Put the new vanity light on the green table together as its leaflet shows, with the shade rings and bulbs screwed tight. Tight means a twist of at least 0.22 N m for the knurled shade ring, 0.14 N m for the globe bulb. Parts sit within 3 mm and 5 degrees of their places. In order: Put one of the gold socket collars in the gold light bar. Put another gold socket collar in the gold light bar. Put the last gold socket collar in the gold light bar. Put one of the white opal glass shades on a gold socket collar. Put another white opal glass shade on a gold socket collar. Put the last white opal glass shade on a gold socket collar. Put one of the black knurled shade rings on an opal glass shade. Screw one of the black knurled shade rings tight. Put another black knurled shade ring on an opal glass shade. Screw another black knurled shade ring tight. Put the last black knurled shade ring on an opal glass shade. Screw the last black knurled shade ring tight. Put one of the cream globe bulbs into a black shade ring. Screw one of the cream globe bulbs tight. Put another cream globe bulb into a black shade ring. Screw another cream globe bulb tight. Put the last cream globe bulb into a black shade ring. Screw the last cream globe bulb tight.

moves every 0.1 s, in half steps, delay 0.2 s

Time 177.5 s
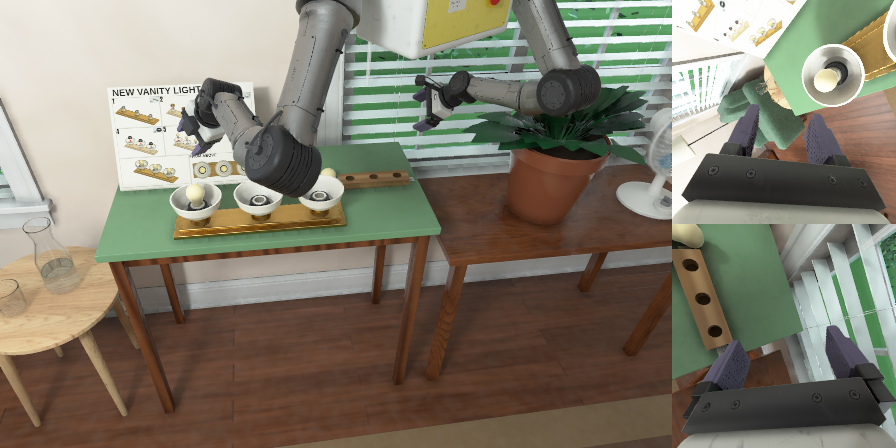C540 R565676596440567544504447585094e630616509 L415655514443575534563566460057e489622432

L502482499559438480500e585556572
L502488499545454483500e561538560
L500492500528472490500
L498496501512488496500
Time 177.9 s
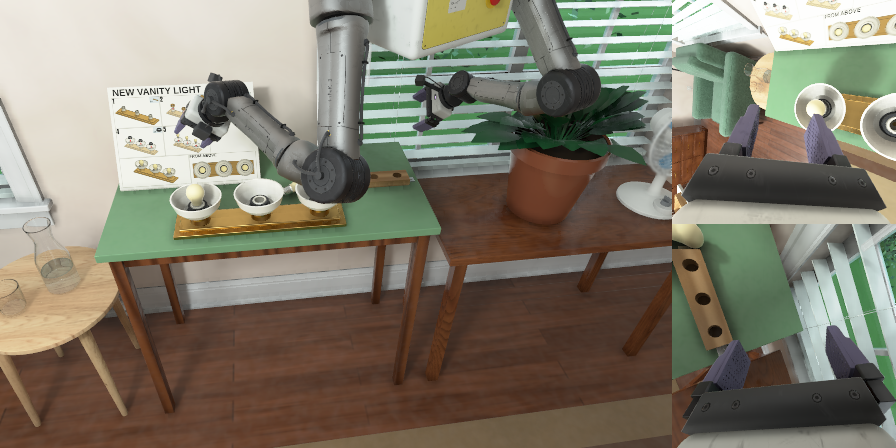C540 R565676596440567544504447585094e630617509 L416651514438568538578557525057e507634445

R500500500
hold
hold
B500500502
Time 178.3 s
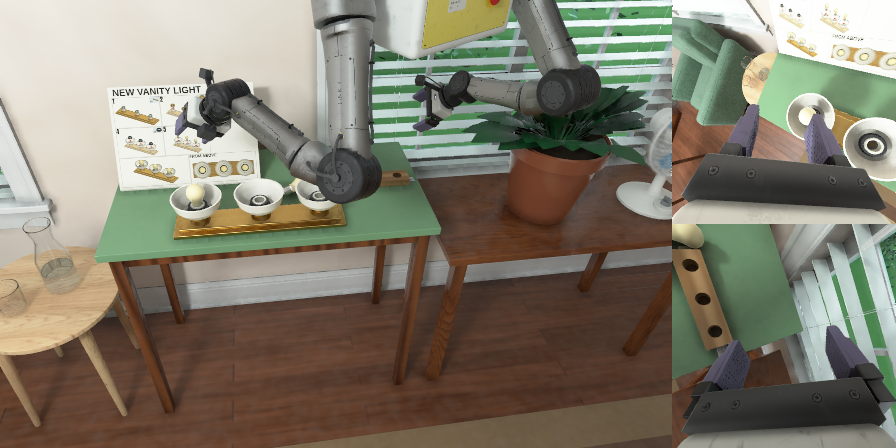C540 R565676596440567544504447585094e630616509 L416650514436567538577552536057e509635448

B499499507
B498497514
L502500499 B497495522
B497494530
B496493537
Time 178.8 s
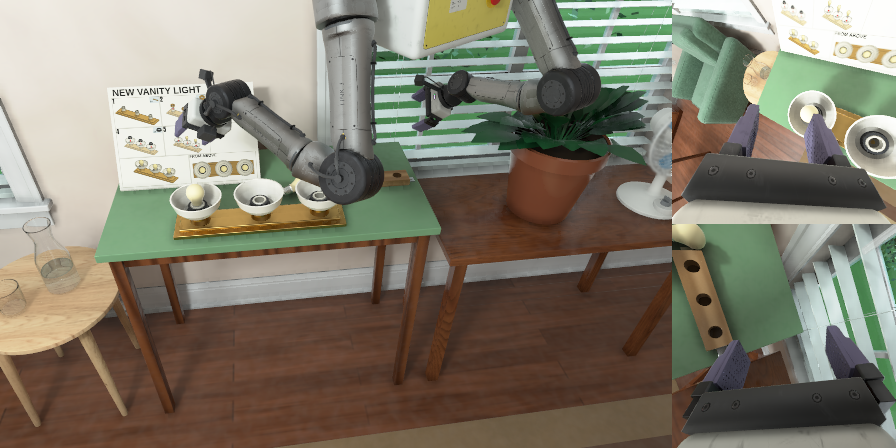C540 R564676596439567543502447585094e632616512 L417650511435567537576553538057e513635446

B494492544
B493490551
B492489557
B490488563
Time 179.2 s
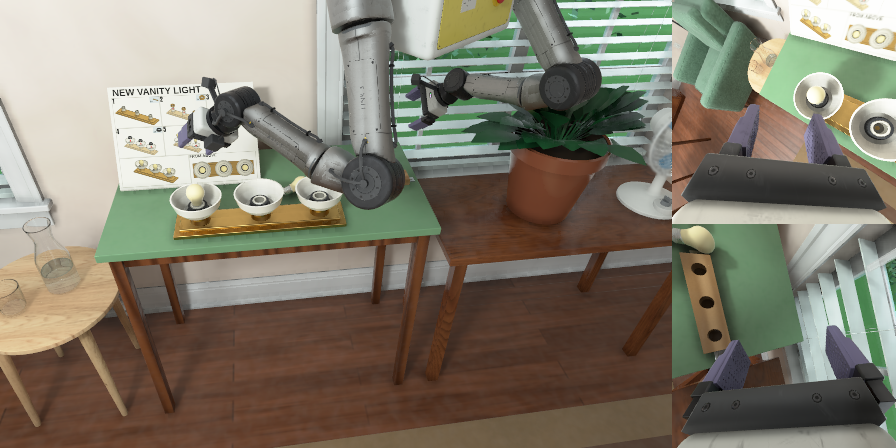C540 R559676597435567535492447585094e637616522 L423650496432567529571553546057e527635442

B488487568
B486486573
B485486576
B483486580
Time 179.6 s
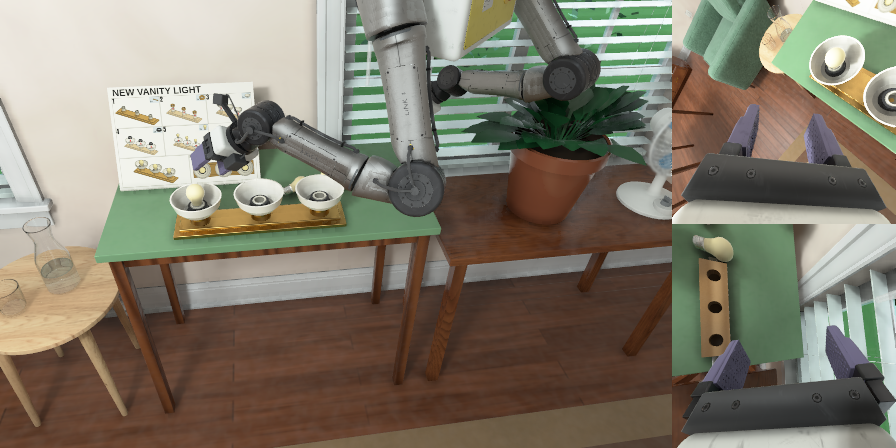C540 R553676597429567523476447582094e643616538 L438650472428567516561552559057e551635439

B482487583
B480487586
B479488587
B477489587
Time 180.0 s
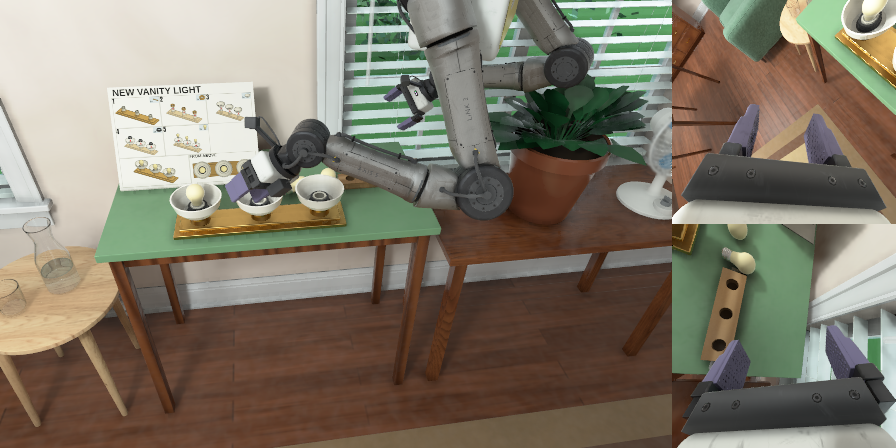C540 R545676594426567505458447574094e647616557 L463650445426567499546552572057e581635439

B477491587
B477492586
B477494585
B477496583
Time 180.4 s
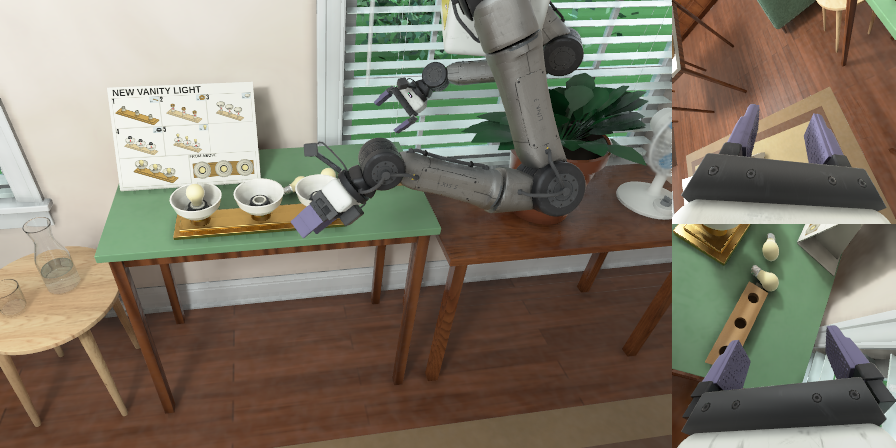C540 R540676586427567487441447561094e648616576 L498650421429567480527552581057e614635445

B478497580
B480498577
B481500573
B483501569
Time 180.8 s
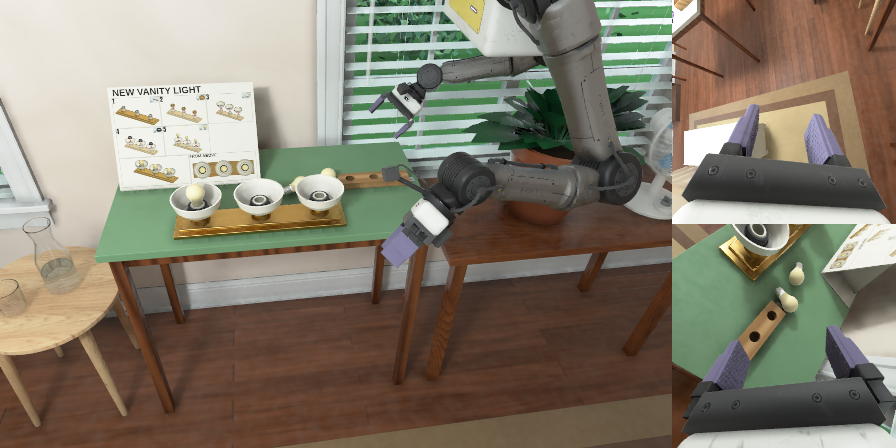C540 R537676575432567470428447545094e644616590 L535650405435567464507552585057e642635455

B484501563
B486502557
B488503550
B490502544
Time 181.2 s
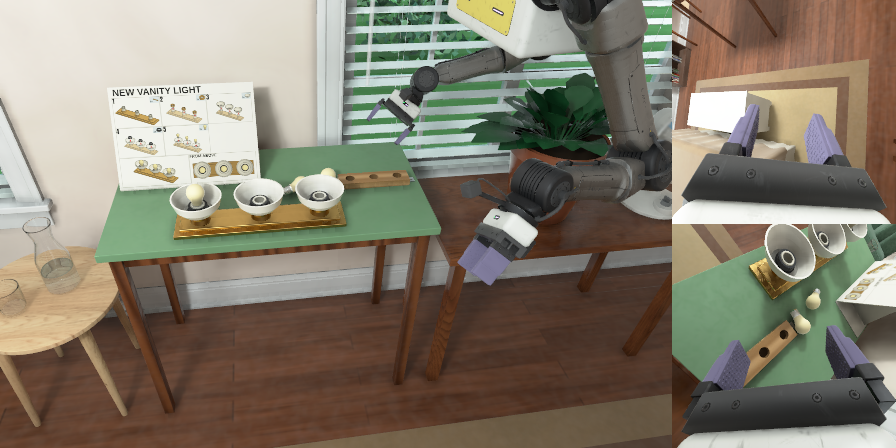C540 R536676564439567457421447530094e639616600 L567650397444567452490552585057e662635466

B492502537
B494502530
B495502522
B497501515
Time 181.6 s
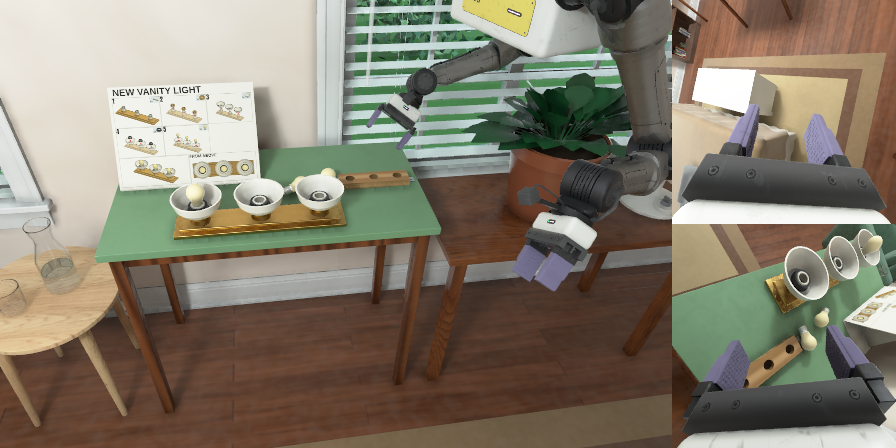C540 R537676557445567450417447520094e635616604 L588650395450567445480552583057e672635474

hold
hold
hold
hold
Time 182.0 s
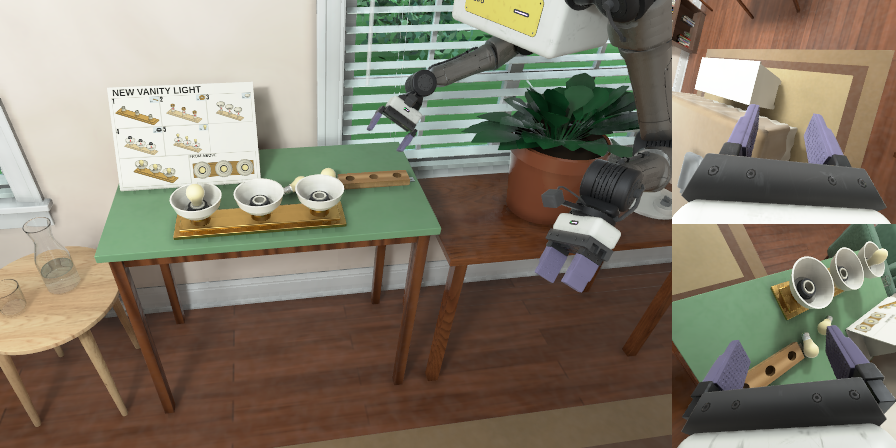C540 R537676554447567448417447517094e634616605 L594650394452567443477552582057e674635476

hold
hold
R483508507494502492462
R464518518490504482500
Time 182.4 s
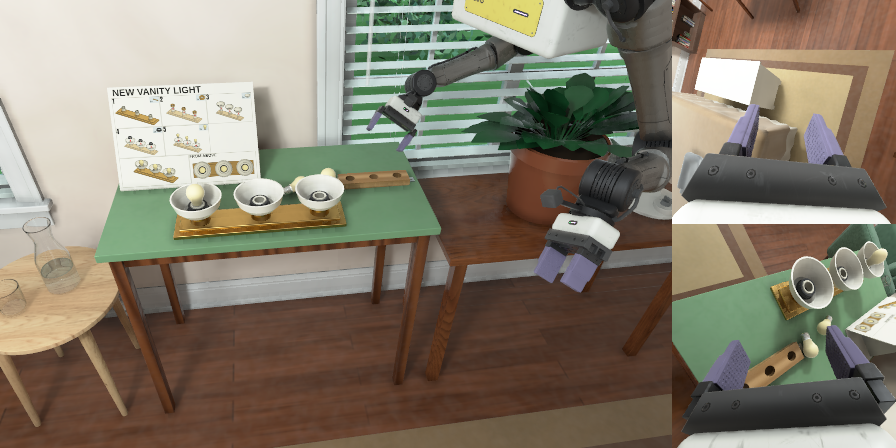C540 R537676554447567448417447517094e634616605 L594650394452567443477553582057e674635475

R436530530484504470500
R418540540480506461500
R403546546479508453500
R400546548480510451500
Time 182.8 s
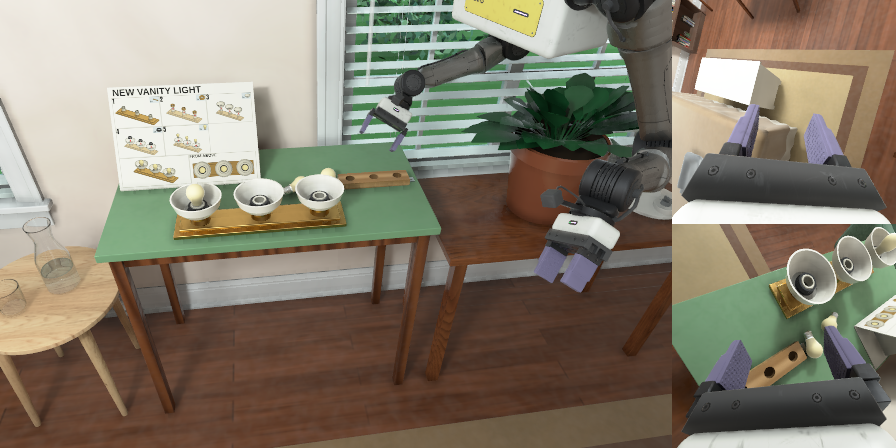C540 R528680559456570443410463524081e619626612 L594650394452567443477553582057e674635475

R400546548479510449500
R401546547482510449500
R406546544484508453500
R419548535486508459500
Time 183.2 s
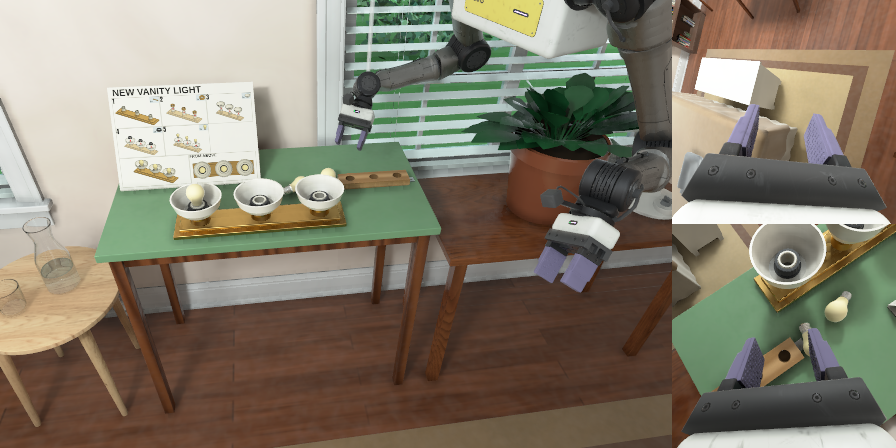C540 R507690569478572434406501533056e591636619 L594650394452567443477553582057e674635475

R450546516492506474500
R479542498498502487500
R497528492
hold
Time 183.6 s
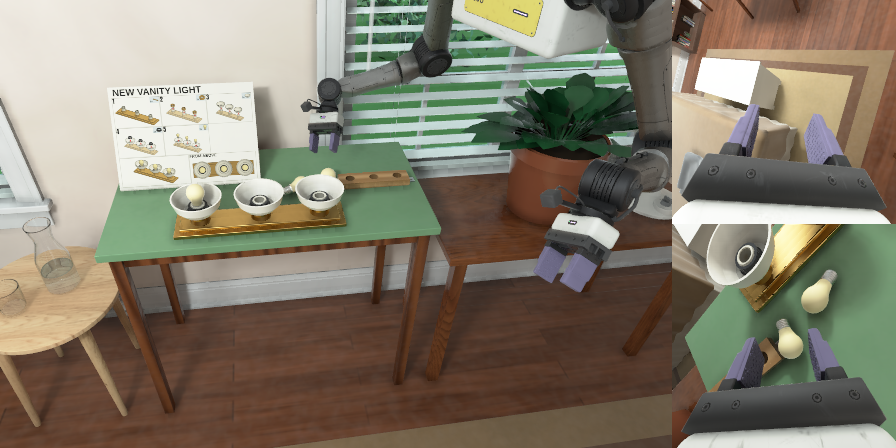C540 R493699574492569428411527536056e572639617 L594650394452567443477552582057e674635475

hold
hold
R505520489
R511540480
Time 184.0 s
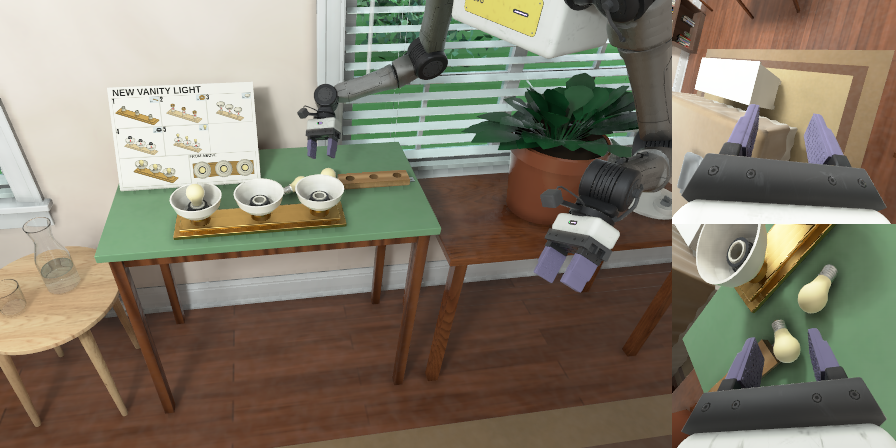C540 R493702574493570428411528536056e571640617 L594650394452567443477553582057e674635476

R514552478
R516552484501500502500
R514548492
R512540496500500500485
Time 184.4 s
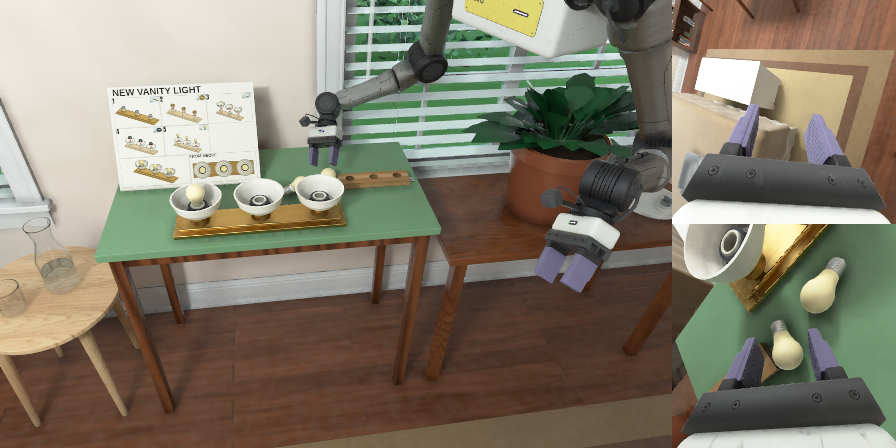C540 R495710570493569428411528536056e571642612 L594650394452567443477553582057e674635476

R506524498
hold
hold
hold
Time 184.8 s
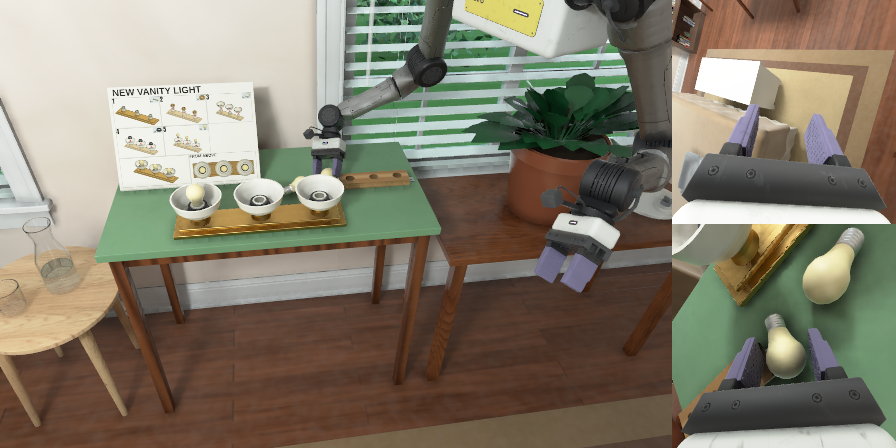C540 R497717570492569428411528536056e570643610 L594650394452567443477553582057e674635476

hold
hold
hold
R500478500500500500492
R500452500
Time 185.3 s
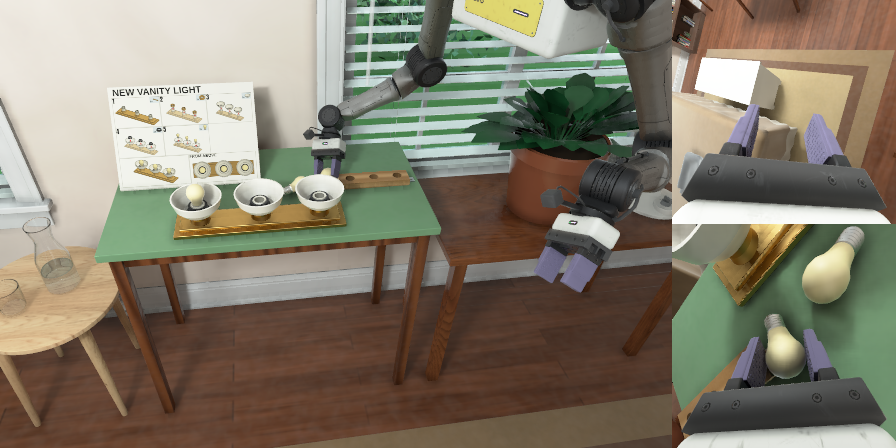C540 R497717570493570429411528536046e570642610 L594650394452567443477553582057e674635476

R500418500501500502500
R499394496502498506500
R501386480509484523500
R498392462518468543500
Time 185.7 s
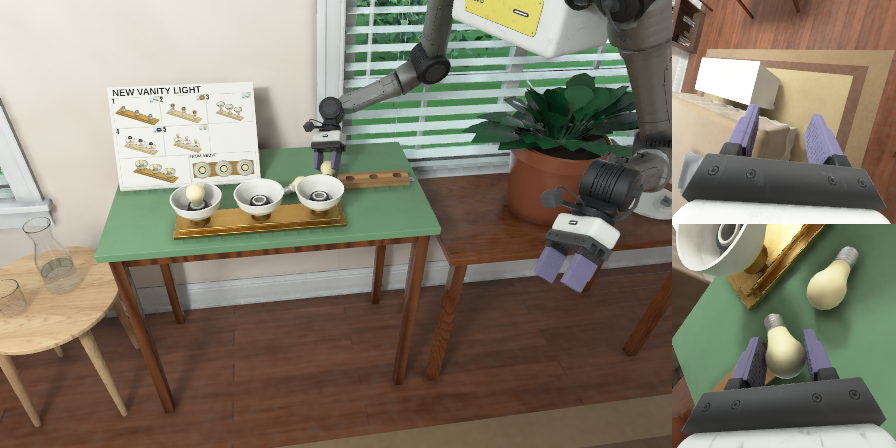C540 R497705569492570429411526537046e576640615 L594650394452567443477553582057e674635475

R498418445530454560500
R497448436535446568500
R497472433541440569500
R497482433544438567500
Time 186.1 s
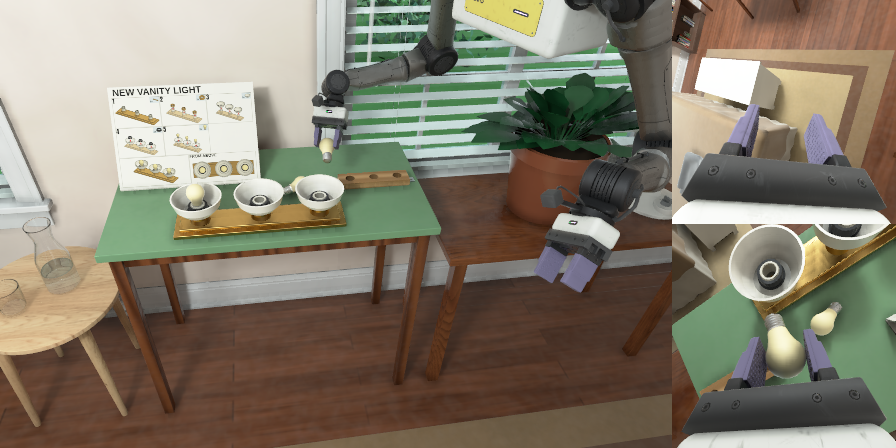C540 R496685561484578439401491514046e578637620 L594650394452567443477553582057e674635475

R496486435546436563500
R496490435550436558500
R496490435554434553500
R497490433557434550500
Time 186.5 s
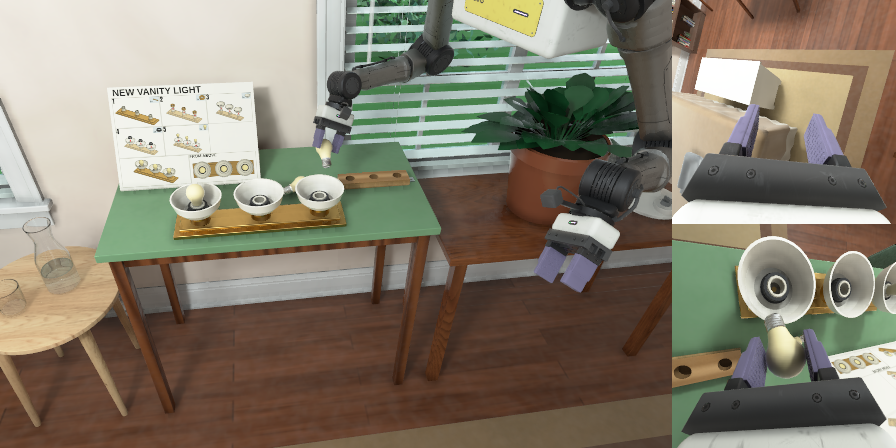C540 R496682548470584455421451462046e572638619 L594650394452567443477553582057e674635476

R497490436559434546500
R496496439559436542500
R496518449550448533500e443508464
R496544463538462522500e461506469
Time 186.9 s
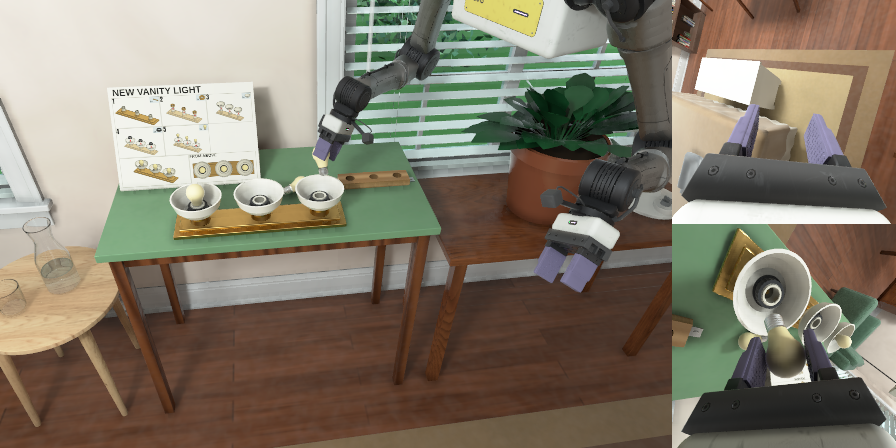C540 R495680534456586474469459414046e559641613 L594650394452567443477553582057e674635476

R500554483522480511500e484506477
R501548494e498504487
R502530499
hold
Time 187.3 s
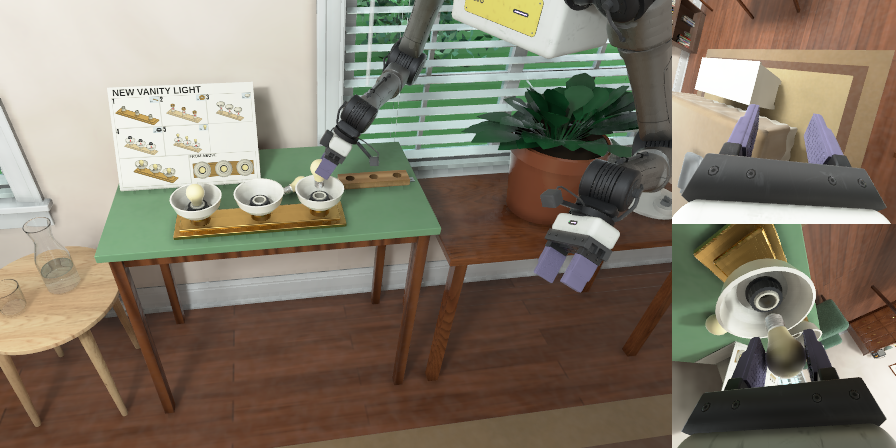C540 R494688527449584484496479402046e554642608 L594650394452567443477553582057e674635476

hold
hold
R500500503498500501500
R500502503497500502500
R500506503
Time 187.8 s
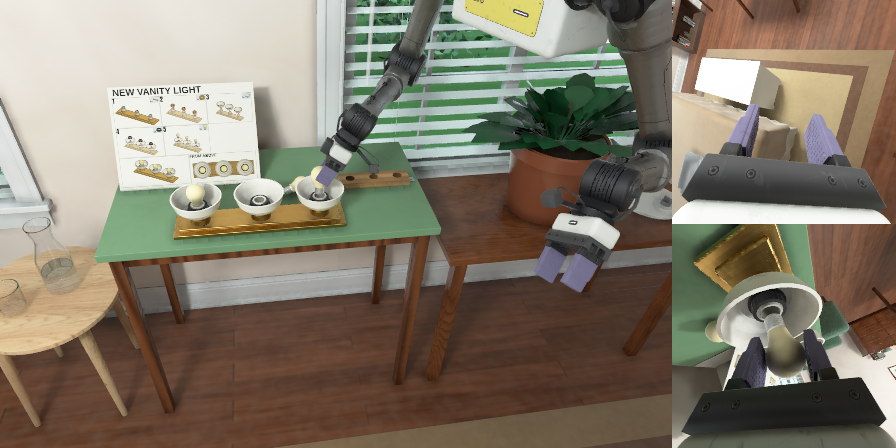C540 R494691527449584484495478403046e555642608 L594650394452567443477553582057e674635476

R500510500
R500516500
R500520500
R500518500
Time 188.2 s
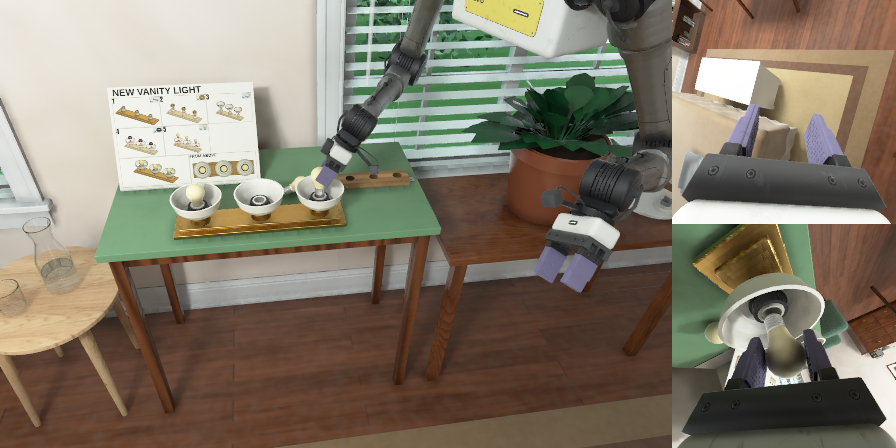C540 R494692528448584482496477403046e555642608 L594650394452567443477553582057e674635475

R500514500
hold
hold
hold
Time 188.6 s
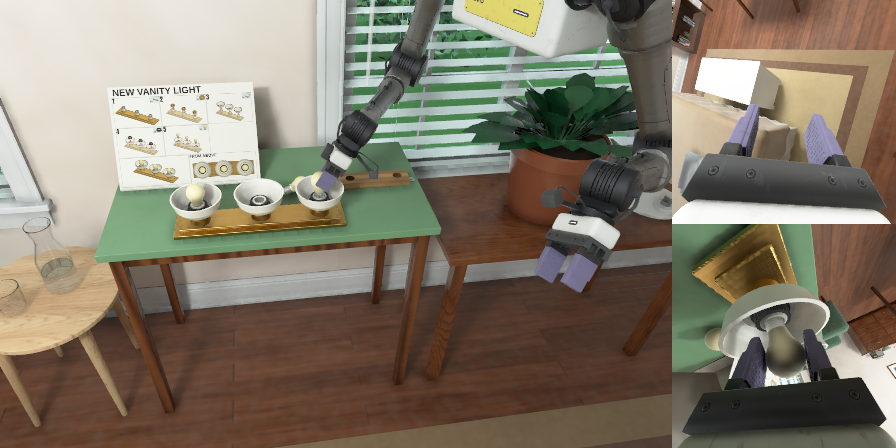C540 R494696527448584483496477403046e556642607 L594650394452567443477553582057e674635475

R501502502500500500511
hold
hold
hold
R499500498504494499500
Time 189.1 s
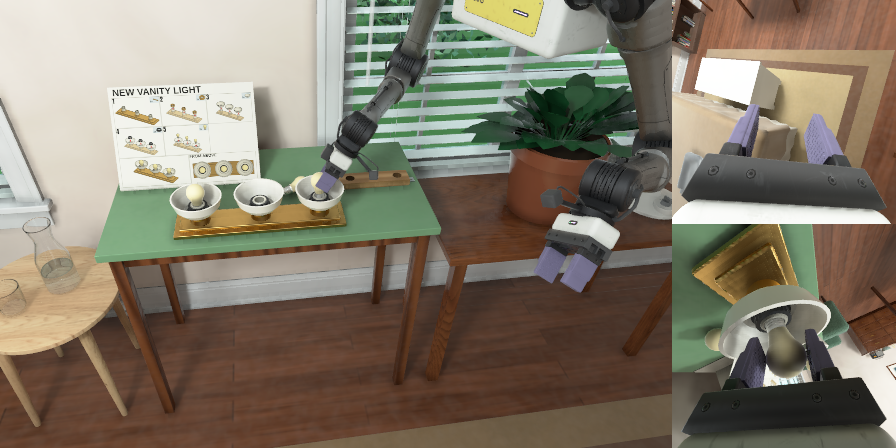C540 R494696528448584483496477403057e556642607 L594650394452567443477553582057e674635476

R497500500525462497500
R496500501545428495500
R494500502554406494500
R496502501555400491500e388458508
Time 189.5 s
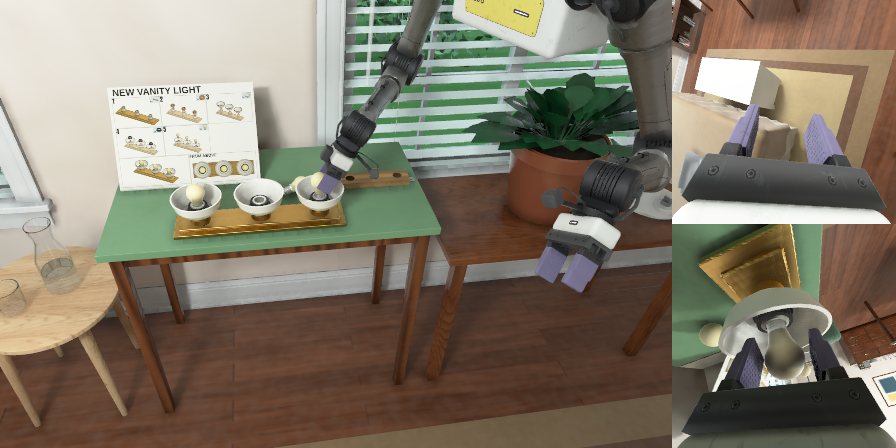C540 R494696528454587484521493402057e547640609 L594650394452567443477553582057e674635475

R498502501551398489500
R497500500544396486500
R496500498538394485500
R498500497535394483500
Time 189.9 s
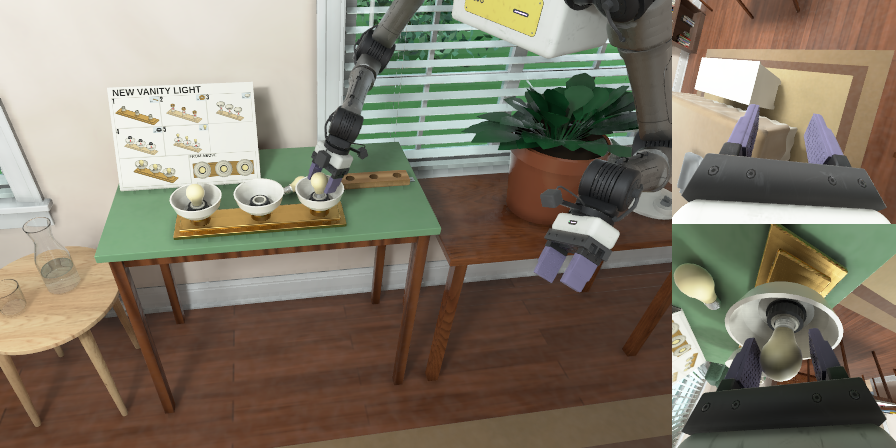C540 R493696528470595490580519443057e526631610 L594650394452567443477553582057e674635475

R499500498531392481500
R497500502526392482500
R497500502519392479500
R498500501515392480500
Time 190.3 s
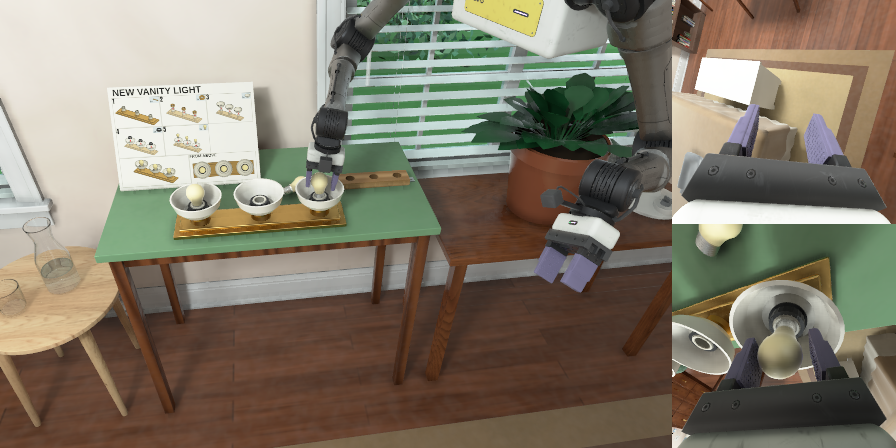C540 R493696528488599496597512520057e511623606 L594650394452567443477553582057e674635476

R498498501510390486500
R498500501504390495500
R500500500502390499500
R500500500500390500500
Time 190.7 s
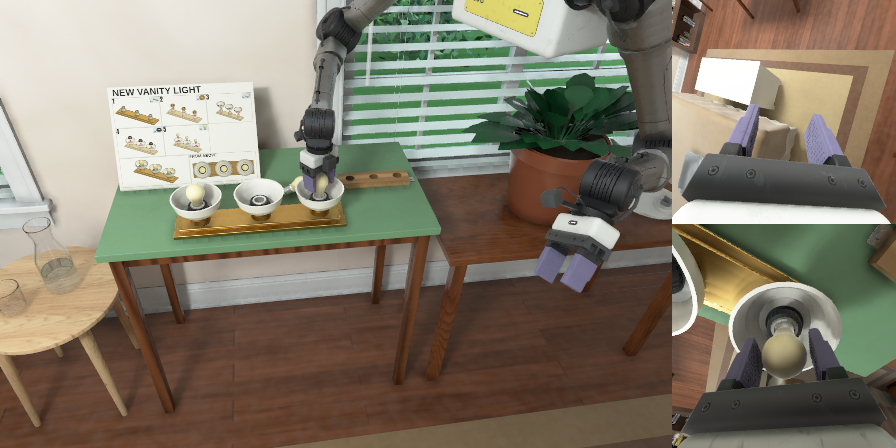C540 R492696528500600500555500584057e503617602 L594650394452567443477553582057e674635476

R499500498500390500500
R500500500500392500500
R500500500500392500500
R500498500500390500500
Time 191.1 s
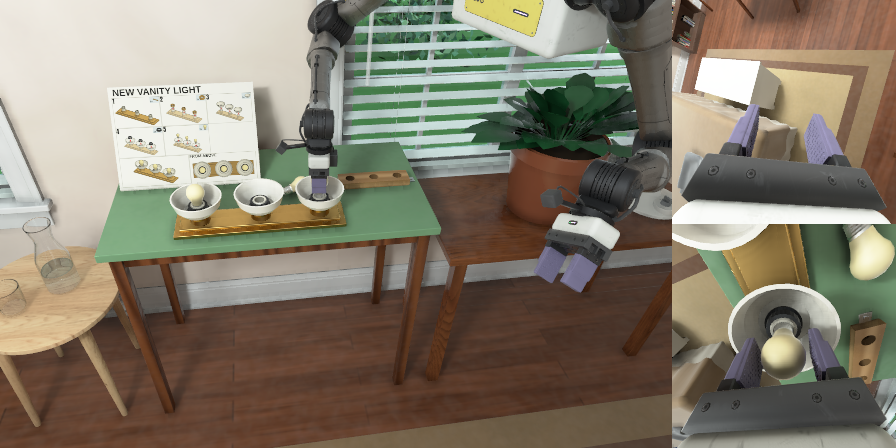C540 R492697528500600500479500598057e498611600 L594650394452567443477553582057e674635476

R500500500500390500500
R500500500500398500483
R500500500500436500500
R500500500500476500500
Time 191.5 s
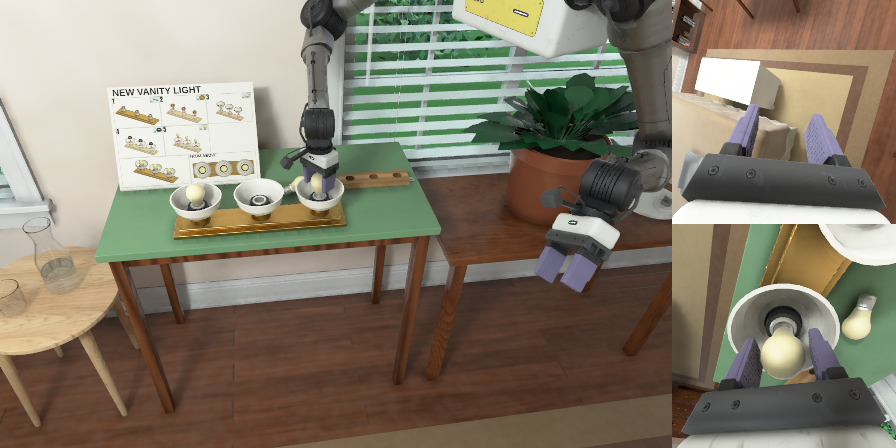C540 R492696528500600500416500555057e493606597 L594650394452567443477553582057e674635476

hold
hold
R500500500500500500500
hold
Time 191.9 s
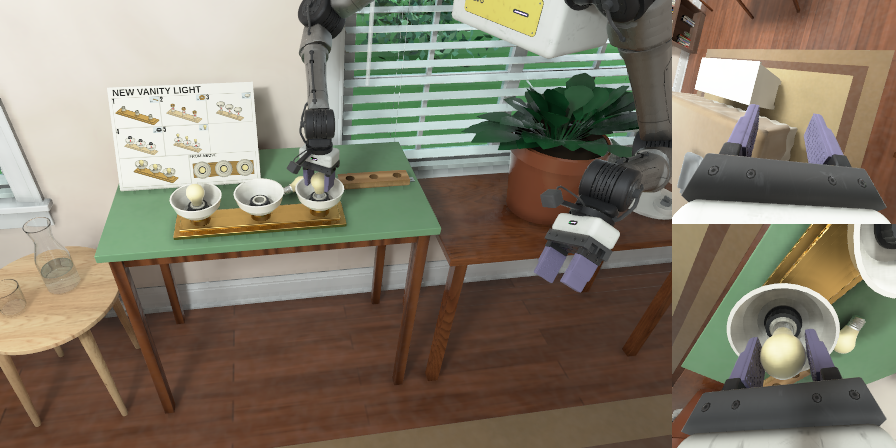C540 R493696528500600500411500546047e493606597 L594650394452567443477553582057e674635476

hold
R498500501500500500492
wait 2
R498500501500546500500
R498500501500592500500
R498500501500612500500e519520513
R498500501500614500500
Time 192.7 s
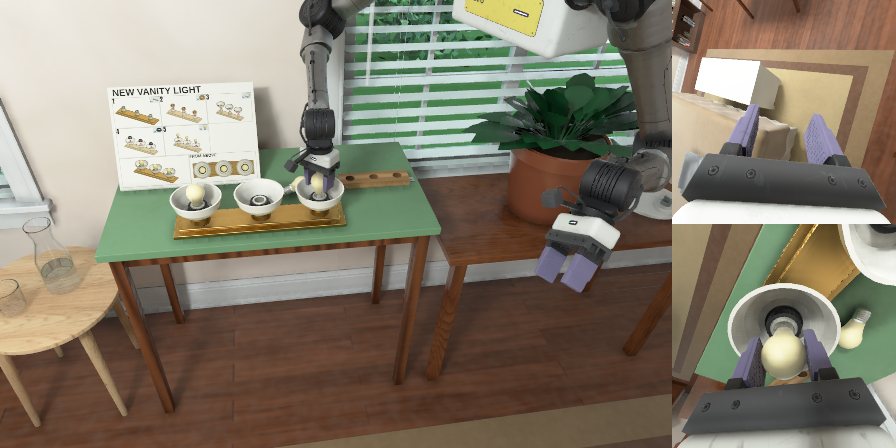C540 R493697528500600500430500571046e494608598 L594650394452567443477553582057e674635476

R498500501500614500500
R498500501500614500500
R498500501500614500500
R498500501500614500500
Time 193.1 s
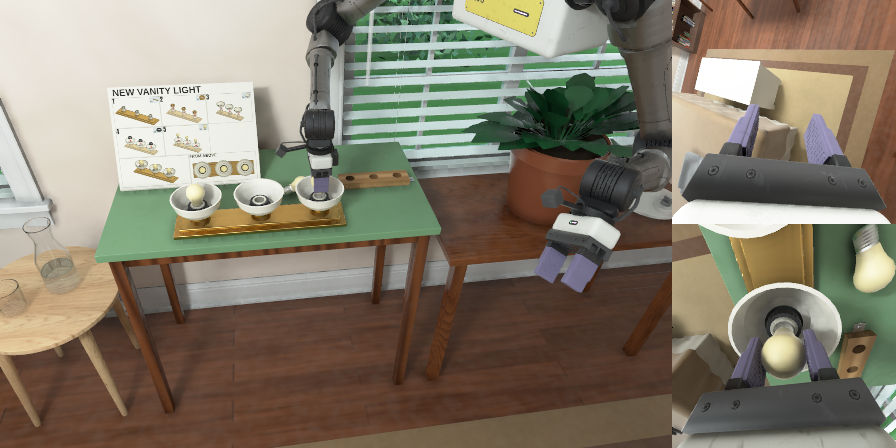C540 R493697528500600500504500600046e499613601 L594650394452567443477553582057e674635476

R498500501500614500500
R498500501500614500500
R498500501500614500500
R498500501500614500500
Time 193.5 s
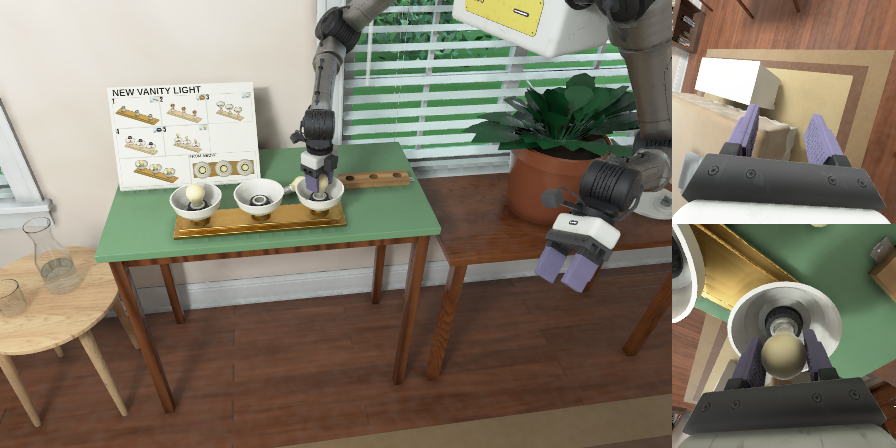C540 R493697528500600500576500565046e505619602 L594650394452567443477553582057e674635476

R498500501498616501500
R498500501498614501500
R498500501500614500500e531526503
R498500501500614500500
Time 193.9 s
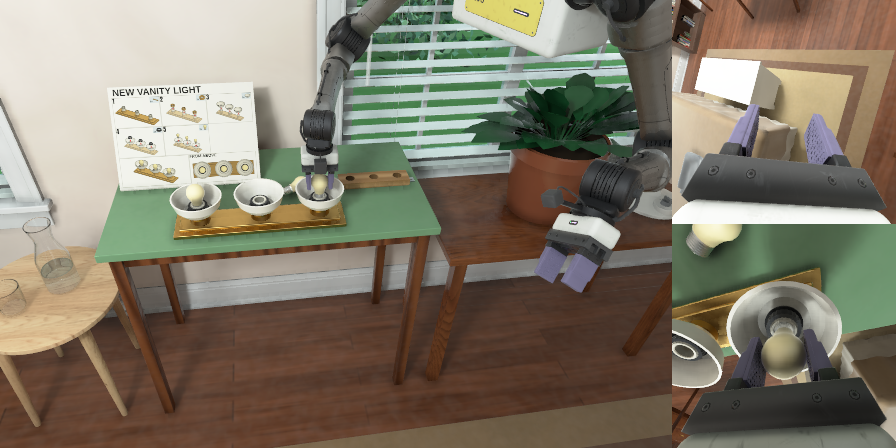C540 R493697528500600500599500488046e513625603 L594650394452567443477553582057e674635476

R498500501500614500500
R498500501500614500500
R498500501500614500500
R498498501500614500500
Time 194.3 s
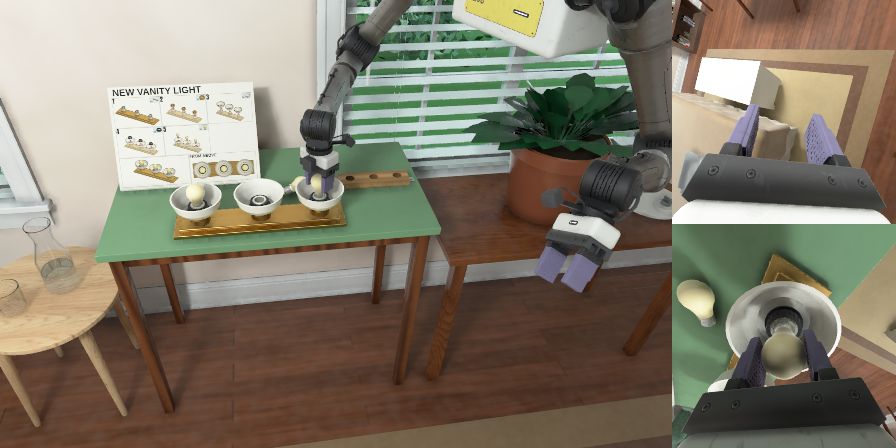C540 R493697528500600500559500419046e520631602 L594650394452567443477553582057e674635475

R498498501500614500500
R498498501500614500500
R498498501500614500500
R498498501500614500500e552526473
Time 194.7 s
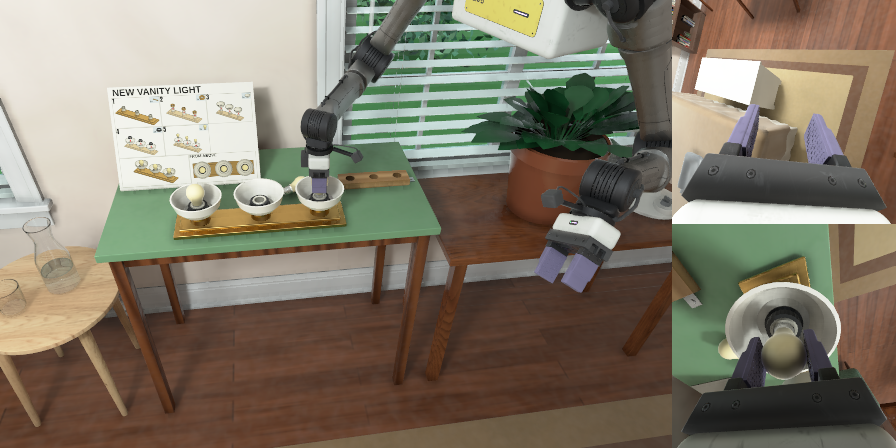C540 R493697528500600500481500402046e531638599 L594650394452567443477553582057e674635475

R498498501500614500500
R498498501500614500500
R498498501500614500500
R498498501500614500500e555520454
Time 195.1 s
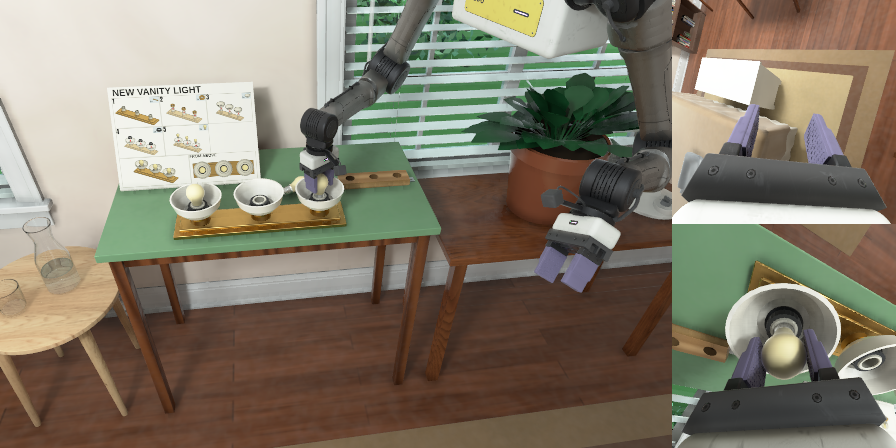C540 R493697528500600500415500448046e543643592 L594650394452567443477553582057e674635476

R498498501500614500500
R498498501500614500500
R497498500500614500500e568510413
R497498500500606500510e578502382
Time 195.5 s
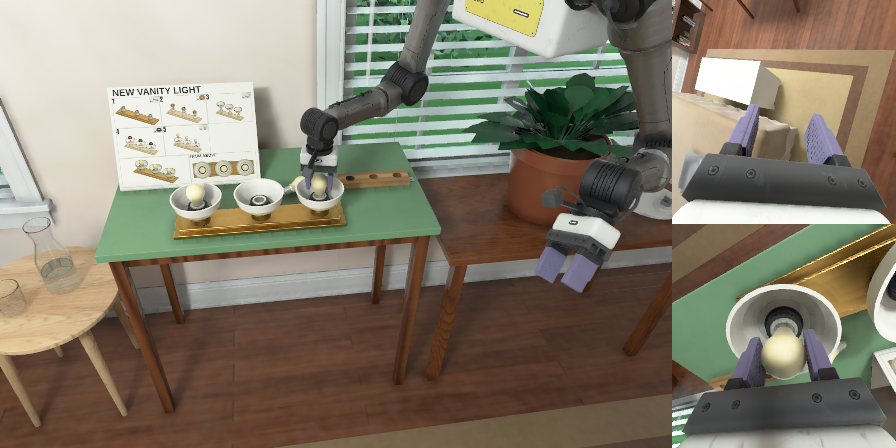C540 R493697528500600500404500528046e555647581 L594650394452567443477553582057e674635476

R498498501500568500500e556496409
hold
hold
R502500499500490500500
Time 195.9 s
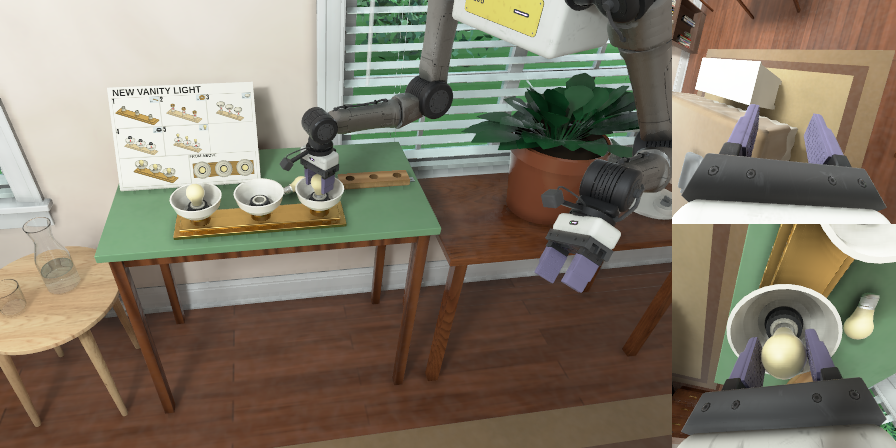C540 R492697529500600500430500571056e566647564 L594650394452567443477553582057e674635476

R502500496500452500500
R499500498500408500500
R498500501500384500500e453502572
R500500500499380498500
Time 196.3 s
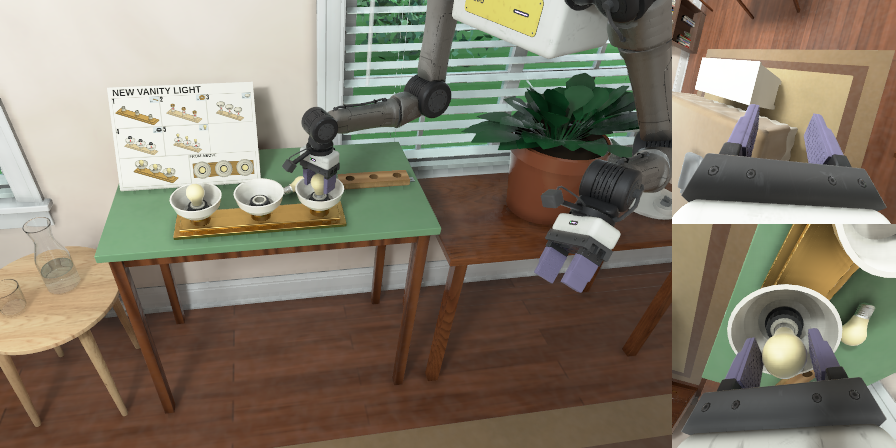C540 R493697528500600500410499545056e563647570 L594650394452567443477553582057e674635475

R500500500499380498500
R500500500499380498500e439488567
R500500500500380500500
R500500500500380500500
